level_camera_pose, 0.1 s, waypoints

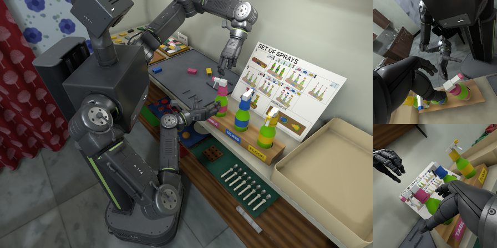R 64 586 714, 37 1 93, 93 0 -37, 81, tips 13 -11 103, 18 89 104, 3 89 105, -10 90 102, -23 85 87. L 136 465 761, -2 100 2, 55 -1 84, 50, tips 13 -8 104, 20 -70 105, 6 -70 105, -8 -34 55, -18 -33 49. Base. Camera 1569, -3 71 70, 100 4 0
R516646429537501593593500463081t500500500i500500500m500500500r500500500l500500500 L534616440498600502555499584050t500500500i500500500m500500500r500500500l500500500 B500500500

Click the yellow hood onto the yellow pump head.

R516646427537500593593500463081i500501500r500501500l499501499 L534616439498600503555499584049l501500499 B521450568
